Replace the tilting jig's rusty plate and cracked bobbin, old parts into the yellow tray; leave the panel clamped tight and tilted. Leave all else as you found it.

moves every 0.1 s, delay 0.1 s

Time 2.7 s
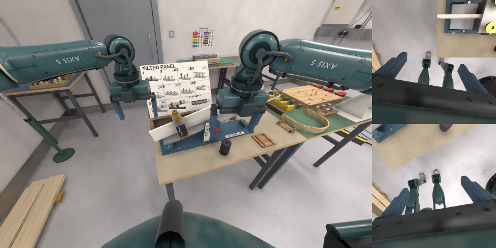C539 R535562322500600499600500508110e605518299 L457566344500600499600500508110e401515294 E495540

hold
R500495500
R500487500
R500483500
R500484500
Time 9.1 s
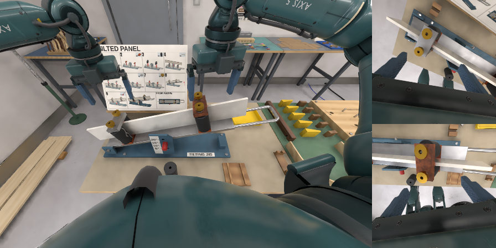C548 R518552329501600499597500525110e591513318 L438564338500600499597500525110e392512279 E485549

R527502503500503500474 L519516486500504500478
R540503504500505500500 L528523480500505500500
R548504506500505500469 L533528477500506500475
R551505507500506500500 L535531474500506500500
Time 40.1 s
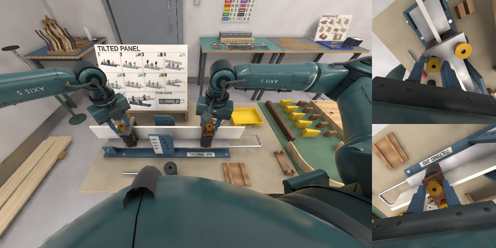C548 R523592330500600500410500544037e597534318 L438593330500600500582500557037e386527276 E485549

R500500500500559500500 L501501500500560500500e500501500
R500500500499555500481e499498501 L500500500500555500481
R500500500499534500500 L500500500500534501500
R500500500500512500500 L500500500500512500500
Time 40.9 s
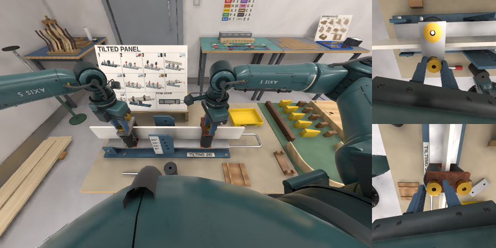C548 R523592330500600500476500597029e597534318 L438593330500600500596500473028e386527276 E485549

hold
hold
hold
R500500500500475500500 L500500500500475500500
R500500500500450500500 L500500500500450500500
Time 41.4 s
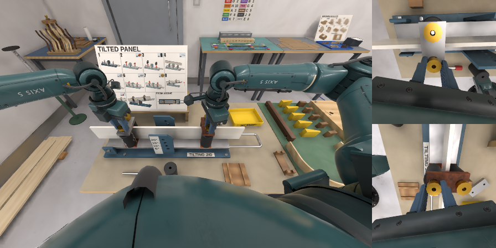C548 R523592330500600500462500592028e597534318 L438593330500600500599500488028e386527276 E485549

R500500500500441500500 L500500500500441499500
R500500500501441500500e500497501 L500500500500441499500e501496500
R500500500501441500500 L501500500500441499500
R500500500501441499500 L501500500501441499500
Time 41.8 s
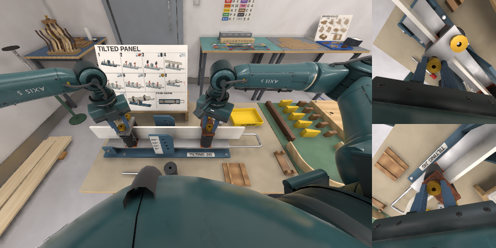C548 R523591330500600500404500528028e597533318 L438592330500600500572500570028e386525277 E485549

R500500499501441499500 L501500500501441499500
R501500499501441500500 L501500500501441499500
R501500499500441500500e500498500 L501500501501441499500e500497500
R501500499501440499500 L501500501501440499500
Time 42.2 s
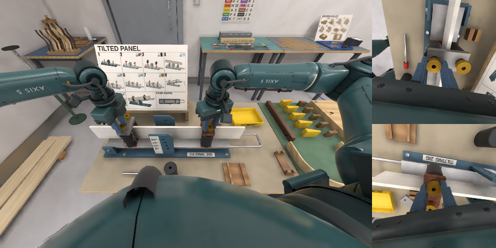C548 R523592330500600500418500443028e597534318 L438593330499600499490501600028e387525277 E485549

R501500500501440499500 L501500501501441499500
R501500500500440499500 L501500501502441499500e500496499
R501500500501440499500 L501500501502440499500
R501500500501442499500e500498501 L501500502501441500500
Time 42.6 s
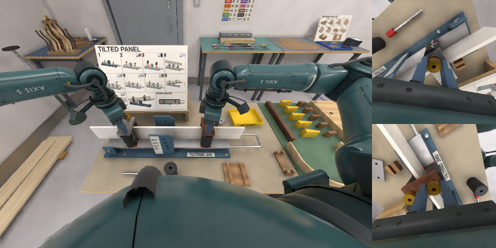C548 R523592330499600500494500400028e597534318 L438593330500600499416500555028e387524277 E485549

R501500500501441499500 L501500502501440500500
R501500500501441499500 L501500502501441500500
R501500500501440499500 L500500502501440500500e501497500
R501500500501440500500e501498499 L500500502501440500500
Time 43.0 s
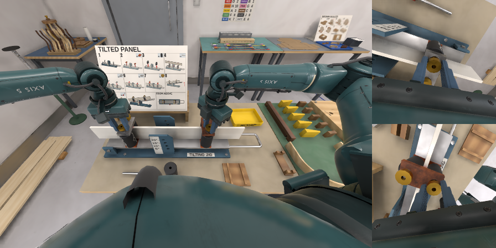C548 R523592330500600499574500433028e597534318 L438593330500600499405500469028e387523277 E485549

R501500501501440500500 L500500502501440500500
R501500501501441500500 L500500502501441500500e501495500
R501500501501441500500 L500500502501441500500
R501500501501441500500 L500500501501441500500
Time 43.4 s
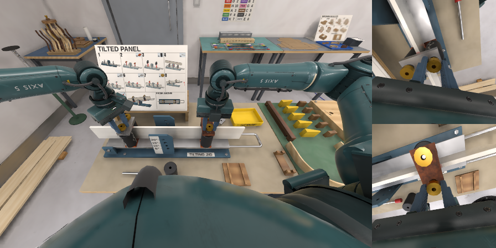C548 R523592330500600499599500516028e597534318 L438593330500600499465499406028e388521277 E485549

R501500501501441500500e501497499 L500500501501441500500
R501500501501445500510 L500500501501445500510e501493499
R500500501501466500509 L500500501501466500509
L500500501501487500500
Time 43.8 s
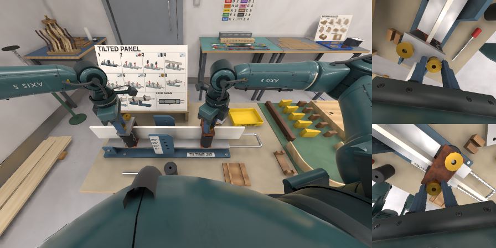C548 R523592330500600499562500578037e597533318 L438592330500600500538500407037e388519277 E485549

R500500500501498500500
R500500500500504500500 L499500499500504500500
R500500500500525500500 L500500499500525500500
R500500500500547500500 L500500500500548501500
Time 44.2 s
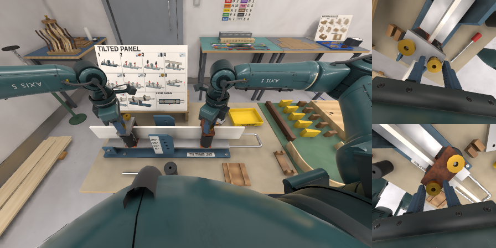C548 R523592330500600500572500569037e597533318 L438592330500600500525500403037e388519277 E485549

R500500500500558500500 L500500500500558501500
R500500500500559501500e500498500 L500500500500559500500e499504500
R500500500499560501500 L500500500500560500500
R500500500499559501500 L500500500500559501500
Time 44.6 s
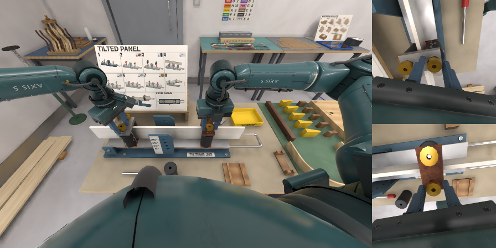C548 R523592330500600500599500488037e597533318 L438592330500600500440500420037e387521277 E485549

R500500500500559500500 L500500500500559501500
R500500500500560500500e499498500 L500500500500560500500e500501500
R500500499499559501500 L499500500500559500500
R500500500500559501500 L500500500500559501500
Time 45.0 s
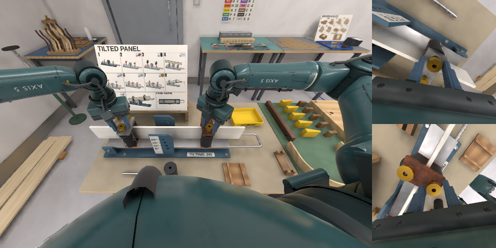C548 R523591330500600500553500415037e597533318 L438592330500600500400500496037e387522277 E485549

R500500500500560500500 L500500500500560501500
R500500500499559500500 L500501500500559500500
R500500500499559501500e500499500 L500500500500559500500
R500500500500559501500 L500500500500559501500
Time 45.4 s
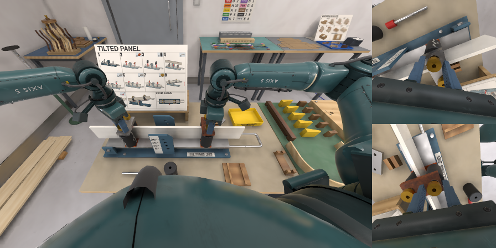C548 R523592330500600500467499406037e597534318 L438593330500600500434500575037e386525276 E485549

R500500500500560500500 L500500500500560501500
R500501500499560500500e500500501 L500500500500559500500
R500500500500559500500 L500500501500558500500
R500500500500559500500 L500500500500560501500e501501501
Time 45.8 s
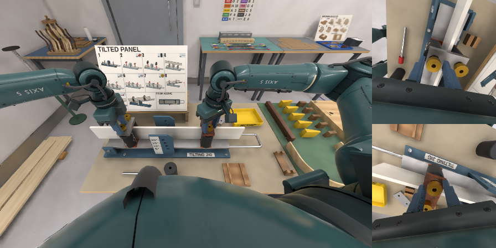C548 R523592330500600500405500468037e597534318 L438593330500600501518499598037e386526276 E485549

R500500500500559501500 L500500500500560501500
R500500500499559501500e501499500 L500500500500559501500
R500500500499559500500 L500500500499559501500
R500500500500560500500 L500500500499559501500
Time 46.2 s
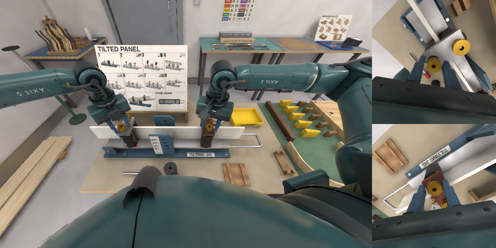C548 R523592330500600500415500553037e597534318 L438593330500600500588500547037e386527276 E485549

R500500500500560500500e500499500 L500500500500560500500e500501500
R500500500499555501481 L500500500500555500481
R500500500500534500500 L500500500500535500500
R500500500500512500500
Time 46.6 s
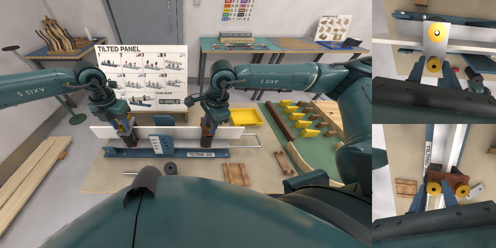C548 R523592330500600500474500596029e597534318 L438593330501600500597499475029e386527276 E485549

R500500500500502500500 L500500500
R500500500500496500500 L500500500500496500500
R500500500500475500500 L500500500500475500500
R500500500500453500500 L500500500500452500500
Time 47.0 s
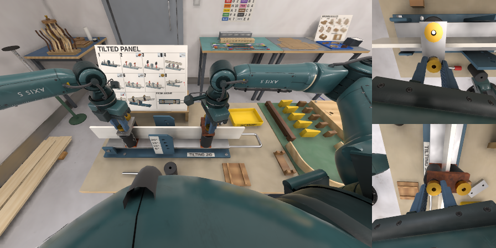C548 R523592330500600500461500592028e597534318 L438593330500600500599500489028e386528276 E485549

R500500500500442499500e500498501 L500500500500442500500e501494500
R500500500501441499500 L500500500500441500500
R500500500501441500500 L500500500500441499500
R500500499500440500500 L501500500501441499500
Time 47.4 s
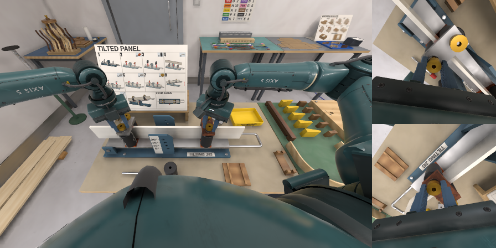C548 R523591330500600500404500529028e597534318 L438592330500600500572500570028e386526276 E485549

R501500499500440499500e499497500 L501500500501440499500
R501500499501441499500 L501500500501441499500
R501500499501440499500 L501500501501440499500
R501500499500440499500 L501500501501440499500e501495500
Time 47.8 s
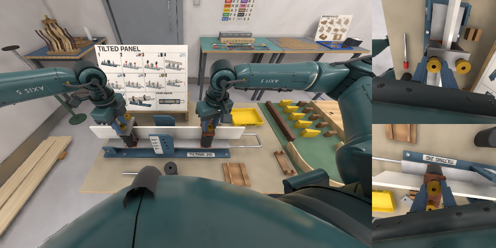C548 R523591330500600500418500442028e597534318 L438592330500600499490500599028e386525277 E485549

R501500500500441499500 L501500501501441499500
R501500500500441499500e501498500 L501500501501441500500
R501500500501440499500 L501500501501440500500
R501500500501440499500 L501500501501440499500
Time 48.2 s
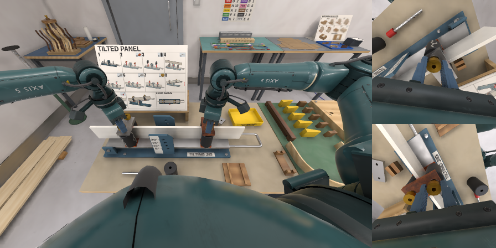C548 R523592330500600500494500400028e597534318 L438592330500600499416500554028e387524277 E485549

R501500500501441499500 L501500501501441500500
R501500500501440500500e501497500 L501500502501440500500e501495500
R501500500501440500500 L501500502501440499500
R501500500501440500500 L500500502501440499500
